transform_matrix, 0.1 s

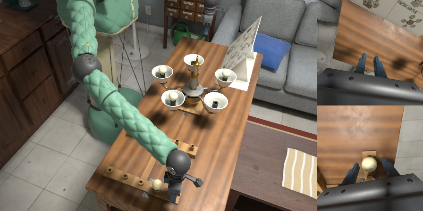R 918 -735 63, -1 0 -100, 34 -94 0, 66. L 592 234 192, 0 0 -100, 34 -94 0, 23. Camera 1131 -1228 1101, -36 60 -72, 85 52 1
right matrix: 0.940 0.342 -0.005 0.918 0.342 -0.940 0.000 -0.735 -0.005 -0.002 -1.000 0.063; gripper: 0.066
left matrix: 0.940 0.340 0.001 0.592 0.340 -0.940 -0.001 0.234 0.000 0.002 -1.000 0.192; gripper: 0.023

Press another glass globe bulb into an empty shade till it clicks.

right matrix: 0.940 0.342 -0.005 0.918 0.342 -0.940 0.001 -0.735 -0.004 -0.003 -1.000 0.055
left matrix: 0.940 0.340 0.001 0.592 0.340 -0.940 -0.002 0.234 0.000 0.002 -1.000 0.192
